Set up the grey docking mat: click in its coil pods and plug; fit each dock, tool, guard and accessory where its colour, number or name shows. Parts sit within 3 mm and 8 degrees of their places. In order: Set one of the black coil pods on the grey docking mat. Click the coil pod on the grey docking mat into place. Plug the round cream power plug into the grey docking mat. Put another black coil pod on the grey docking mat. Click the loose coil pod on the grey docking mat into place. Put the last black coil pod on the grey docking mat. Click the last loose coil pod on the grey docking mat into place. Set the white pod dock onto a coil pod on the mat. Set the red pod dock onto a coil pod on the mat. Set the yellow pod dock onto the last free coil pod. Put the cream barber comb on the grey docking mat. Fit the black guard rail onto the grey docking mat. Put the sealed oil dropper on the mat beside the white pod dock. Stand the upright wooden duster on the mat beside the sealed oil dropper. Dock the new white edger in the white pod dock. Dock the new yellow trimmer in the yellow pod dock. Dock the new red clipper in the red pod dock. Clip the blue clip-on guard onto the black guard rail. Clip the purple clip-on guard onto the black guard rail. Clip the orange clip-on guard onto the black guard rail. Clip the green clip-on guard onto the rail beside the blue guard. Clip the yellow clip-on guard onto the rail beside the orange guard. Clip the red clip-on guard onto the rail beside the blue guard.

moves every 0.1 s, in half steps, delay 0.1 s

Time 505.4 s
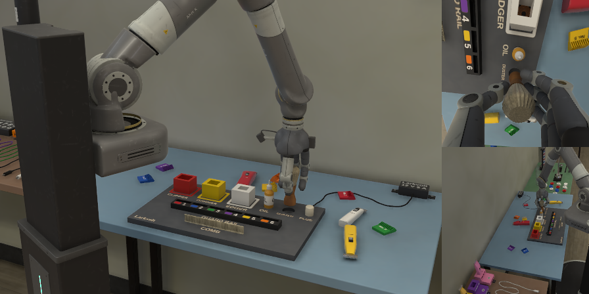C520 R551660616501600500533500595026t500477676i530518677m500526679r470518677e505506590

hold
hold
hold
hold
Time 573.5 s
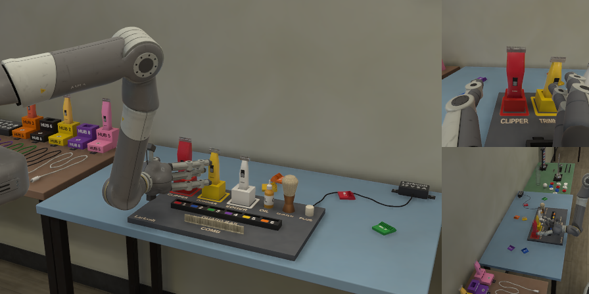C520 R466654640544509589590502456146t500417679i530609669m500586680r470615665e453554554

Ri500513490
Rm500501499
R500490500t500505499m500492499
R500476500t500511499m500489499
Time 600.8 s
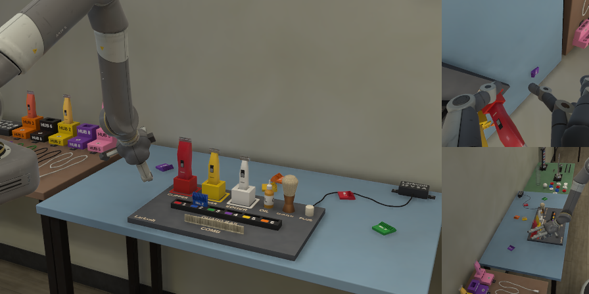C520 R439657651511576564472441575053t500461676i530624657m500537678r470623658e429514568

R413508576476532546500
R412510578474534545500
R412510578471536543500
R412510578469536539500
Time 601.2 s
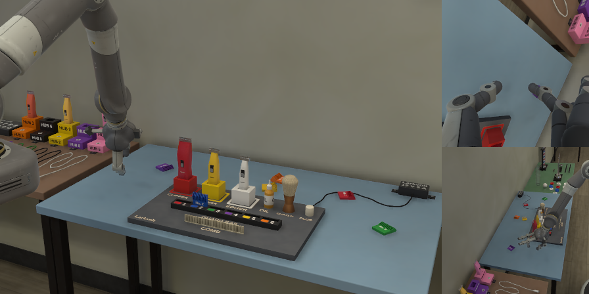C520 R419660668495588547512454588053t500461676i530625657m500537678r470623658e420518578

R412510578468536537500
R417512573469536535500
R425518569469534531500
R444524553477524521500
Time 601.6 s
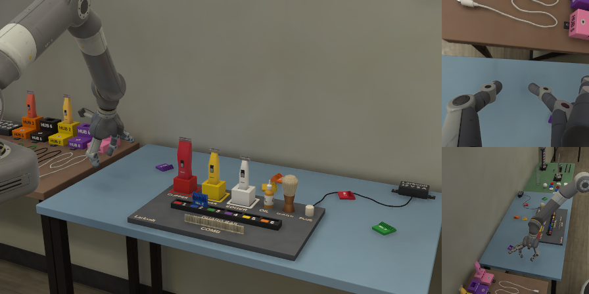C520 R399662685479594528547485587053t500461676i530625657m500537678r470623658e405531593

R470528526489512510500
R493520507498504503500
R502508501
hold
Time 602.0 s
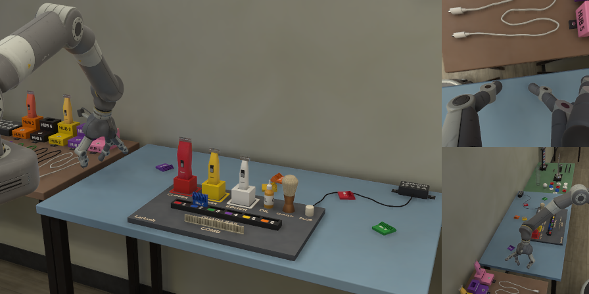C520 R391668692473594519558500581053t500461676i530625657m500537678r470623658e399544599

hold
hold
hold
hold
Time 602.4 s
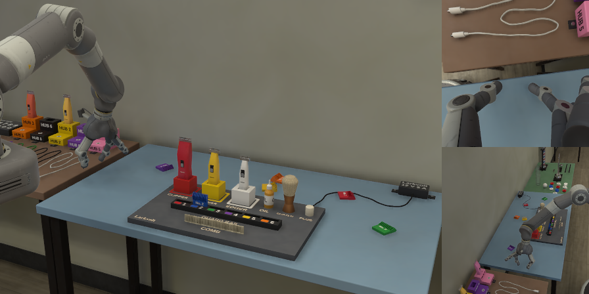C520 R391668692472594520558500581053t500461676i530625657m500537678r470623658e399544599

hold
R501498498
hold
hold
hold
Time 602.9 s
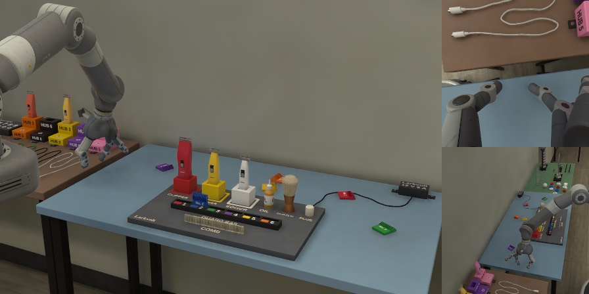C520 R391668692472594520558500581053t500461676i530625657m500537678r470623658e400544599

B504500496
B516500485
B532499470
R510504504499502502500 B544498457
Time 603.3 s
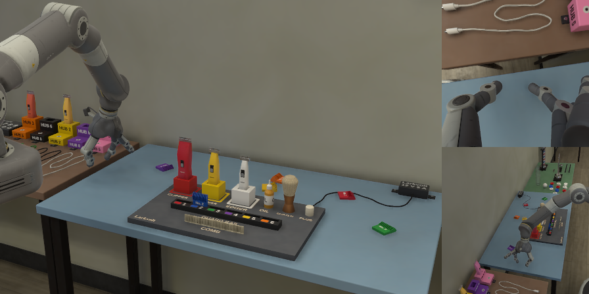C520 R399667694474594521560499580053t500461676i530625657m500537678r470623658e403544601

R511504502 B550498452
B549498454
B542498461
B529499473
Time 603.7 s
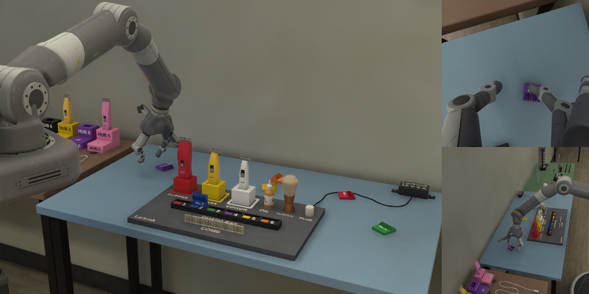C520 R443668704476594524572500569053t500461676i530625657m500537678r470623658e432544610

B513500488
R489496498
hold
hold
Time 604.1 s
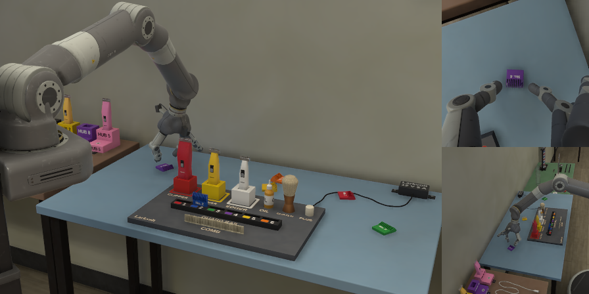C520 R452668705477594525574500567053t500461676i530625657m500537678r470623658e442544613

hold
hold
hold
hold
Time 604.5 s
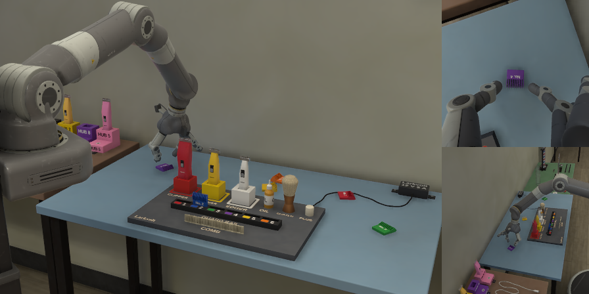C520 R453668705477594525574500567053t500461676i530625657m500537678r470623658e442544613

hold
R500506500
R500512500
R500516500
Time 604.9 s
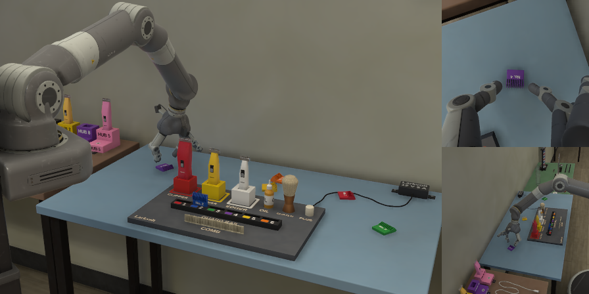C520 R453669705477594525574500567053t500461676i530625657m500537678r470623658e442544613

R499514497
R499508497
hold
hold
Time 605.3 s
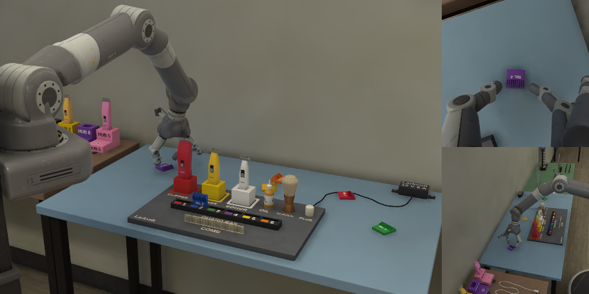C520 R453671705477594525574500567053t500461676i530625657m500537678r470623658e442546613

R500512500
R501524498
R501528498
R501524498
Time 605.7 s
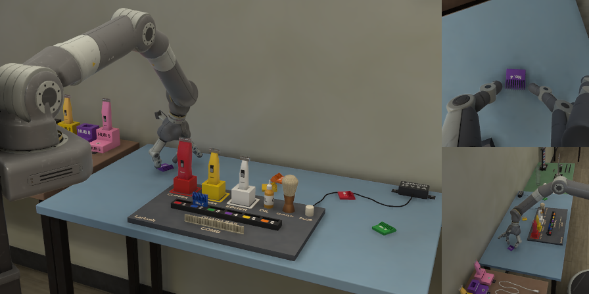C520 R453675704477594525574500567053t500461676i530625657m500537678r470623658e443548613

R500514500
hold
hold
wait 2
Rt500504500m500496500
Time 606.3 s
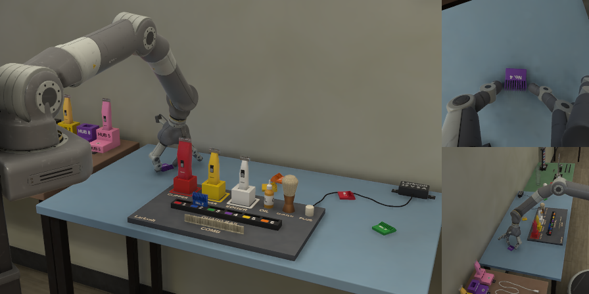C520 R453677704477594525574500567053t500461676i530625657m500537678r470623658e443551614

Rt500507500m500493500
Rt500503500i500497503m500495499r500500499
Rt500502500i500499500m500498500r500502498
Rm500499500r500502498
Rt500503500i500499501m500496500r500502498
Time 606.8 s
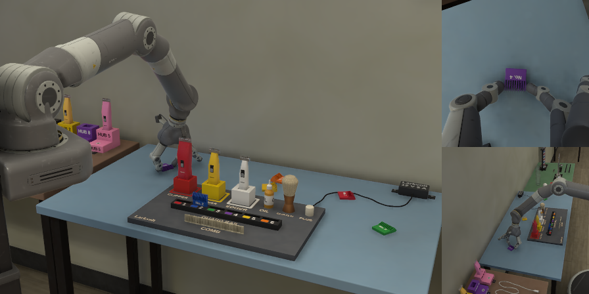C520 R453677704477594525574500567044t500465676i530624658m500532678r470621660e443551614

R500498500i500499501r500499501
R500486500i500499501m500496499r500498502
R500468500t500503499i500497502m500495499r500498501
R501436498i500497502r500498501
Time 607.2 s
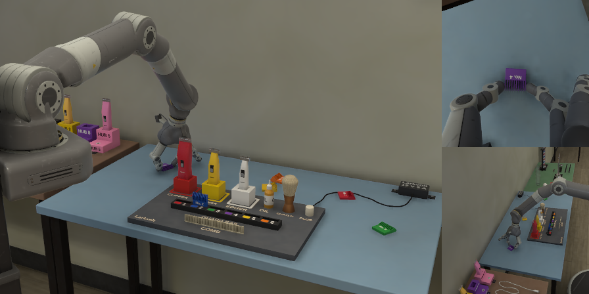C520 R453676704477594525574500567043t500466676i530620661m500532678r470619662e443550614

R501410498r500498501
R500392500i500496503r500494504
R500386500i500494504
R500382500
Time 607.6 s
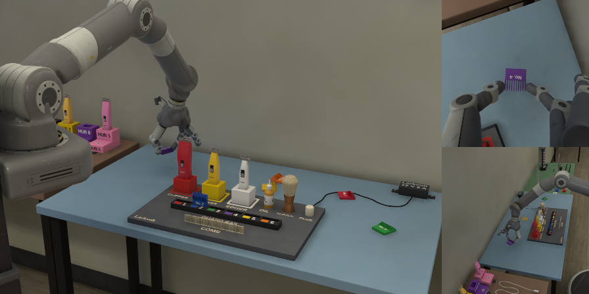C520 R453658704477594526574500567042t500466676i530616664m500531678r470615664e441536610

R501384494501496498500
R513396471508486491500
R529414445518476483500
R539442421523468474500
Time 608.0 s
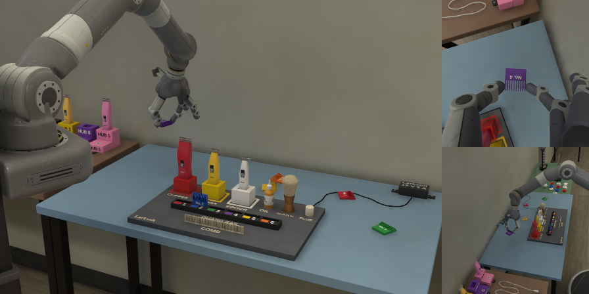C520 R454633702480594528571495570042t500466675i530611667m500531678r470612667e438519602

R547468409526462469500
R542484413524462468500
R539490421520466468500
R536492426516470470500
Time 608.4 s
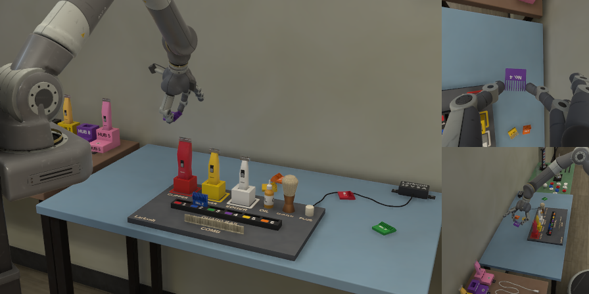C520 R464624684491590542546466582042t500466675i530611667m500531678r470611667e443501582

R533494431515474472500
R532494437514476473500
R532494440513476475500
R532494440512476472500
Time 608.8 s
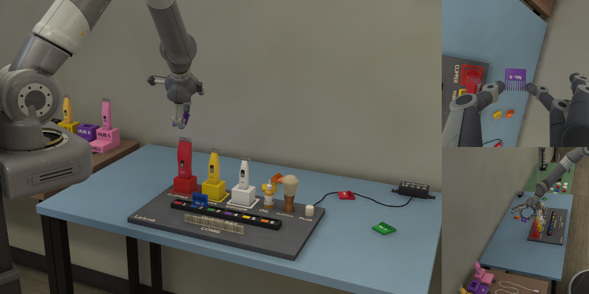C520 R472622669502585553517448583042t500466675i530611667m500531678r470611667e449494565

R533494436512478470500
R533494436512478470500
R535494432513476468500
R541494422512474461500e528506409
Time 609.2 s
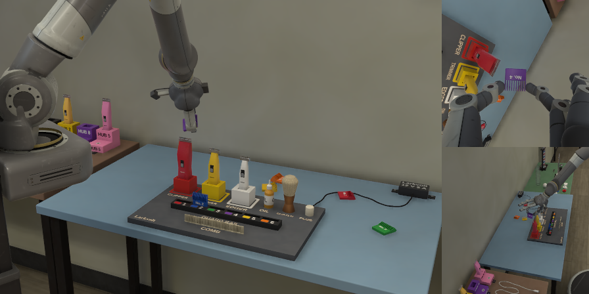C520 R479620655510578562489439579042t500466675i530611667m500531678r470611667e456493547

R546492413513472456500e513502414
R545490408514472450500e507504415
R549490401513472445500
R555490395512472442500
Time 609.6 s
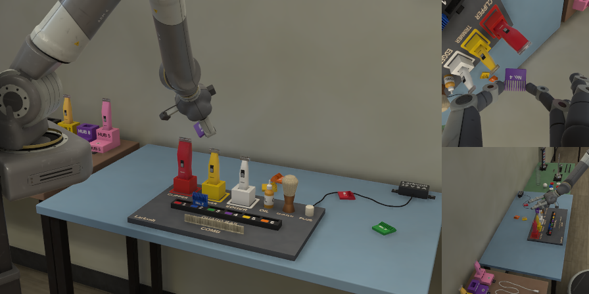C520 R489618636521566573452442566042t500466675i530611667m500531678r470611667e460494527

R555492395511474441500
R555496395508478437500
R553504399507482439500
R544528417505488449500
